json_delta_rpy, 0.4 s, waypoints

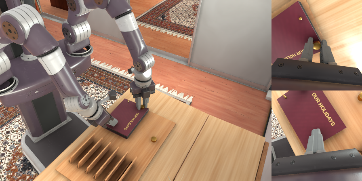R 438 57 48, 9 56 -82, 99 -16 0, 0. L 450 212 43, -1 0 -100, 43 90 0, 22. Base. Camera 922 -336 741, -52 56 -65, 73 69 1

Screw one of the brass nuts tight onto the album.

{"right": {"position": {"x": -0.3, "y": 0.9, "z": -4.5}, "rotation": {"roll": -0.2, "pitch": 0.3, "yaw": 0.1}}, "left": {"position": {"x": 0.0, "y": -0.8, "z": 0.2}, "rotation": {"roll": -0.4, "pitch": -0.3, "yaw": -54.0}, "grip": 0.00}, "base": {"forward": 0.1, "left": -0.2, "turn_left": 0.0}}
